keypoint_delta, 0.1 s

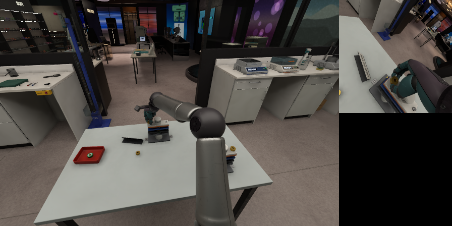R -128 521 698, 0 100 -1, -49 1 87, 18, tips 14 31 124, 24 65 125, 6 64 125, -10 40 64, -21 39 57. Base. Camera 673, 0 54 84, 100 0 0

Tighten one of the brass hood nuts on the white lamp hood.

R498499499481500512520499492t504521492i498488496m500489496r500500497l501501497 B500500500
